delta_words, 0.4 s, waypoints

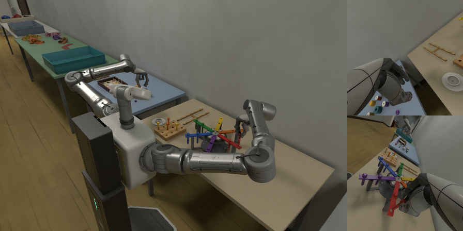R 359 754 1035, -1 100 4, -43 -4 90, 11, tips 16 38 135, 25 65 136, 7 65 136, -11 44 67. L -235 704 1580, 0 100 0, -79 0 -61, 28, tips 15 -28 134, 26 -73 136, 7 -73 135, -11 -43 71. Base. Camera 952, 0 52 85, 100 1 0

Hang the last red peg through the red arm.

R down 18 near 1 tipaway 0 close 11t500503500i500498499m500498499r500500500 L away 1 open 1t500500500i500500500m500501500r500500500 B500500500
